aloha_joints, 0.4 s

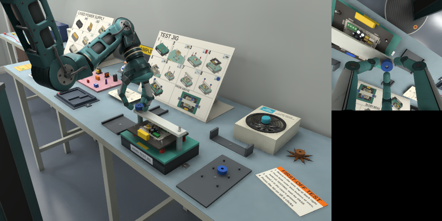R joints -57 5 104 -43 -113 -94, 304 222 134, 0 0 -100, -71 71 0, 39, tips 0 -28 152, 24 14 153, -24 14 153. Torso joints 813. Base. Camera 427 -644 567, -4 88 -46, 100 4 -1
[-1.003, 0.089, 1.823, -0.753, -1.969, -1.636, 0.26, 0.000, -0.028, 0.152, 0.024, 0.014, 0.153, -0.024, 0.014, 0.153, 0.813, 0.000, 0.000, 0.000]

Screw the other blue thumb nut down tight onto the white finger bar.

[-0.973, 0.078, 1.961, -0.764, -1.937, -1.870, 0.26, 0.000, -0.027, 0.152, 0.025, 0.014, 0.152, -0.023, 0.013, 0.152, 0.813, 0.000, 0.000, 0.000]
